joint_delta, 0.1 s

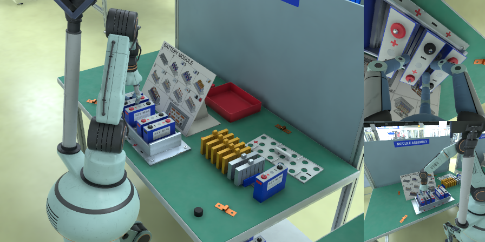R joints -55 15 112 -11 46 -29, 240 360 121, 0 2 -100, -1 100 2, 40, tips 0 -42 146, 15 14 143, -16 14 143. Torso joints 206. Base. Camera -502 -1191 1153, 45 70 -56, 84 -54 0

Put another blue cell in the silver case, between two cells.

R500492496502513497540t500489500i529511502m472511502 B500500500
